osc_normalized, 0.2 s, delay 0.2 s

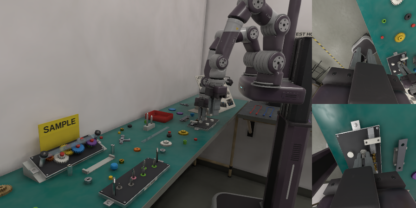R 348 8 45, 4 12 -99, 95 -31 0, 12. L 291 321 177, 0 0 -100, 59 -81 0, 20. Base. Camera 323 1341 450, 22 -95 -24, -97 -23 4

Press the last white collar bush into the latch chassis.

[0.004, 0.004, 0.001, 0.000, 0.000, 0.000, 0.96, -0.003, 0.000, 0.001, 0.000, 0.000, 0.000, 0.57, 0.000, 0.000, 0.000]
